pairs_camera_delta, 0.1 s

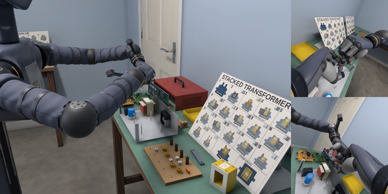R -18 -64 1143, 5 48 88, 25 -85 45, 0, tips 15 35 124, 17 52 125, 6 44 74, -10 40 66, -21 39 59. L -17 -51 1151, -27 86 -43, -93 -12 34, 7, tips 18 -31 107, 18 -60 107, 6 -45 65, -10 -42 57, -22 -41 52. Base. Camera 1397, -2 -93 -37

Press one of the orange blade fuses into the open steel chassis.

R: position x=+0 y=+0 z=+0 grip=+1 thumb thumb_x=+3 thumb_y=+27 thumb_z=-11 index index_x=+5 index_y=-25 index_z=-13 middle middle_x=+0 middle_y=+0 middle_z=-2 ring ring_x=+0 ring_y=+0 ring_z=-2 little little_x=+0 little_y=+0 little_z=-2 | L: position x=+0 y=+0 z=+0 grip=-7 thumb thumb_x=+0 thumb_y=-2 thumb_z=-2 index index_x=+0 index_y=+5 index_z=-2 middle middle_x=+0 middle_y=+0 middle_z=+0 ring ring_x=+0 ring_y=+0 ring_z=+0 little little_x=+0 little_y=+0 little_z=+0 | base forward=+0 left=+0 turn_left=+0.0
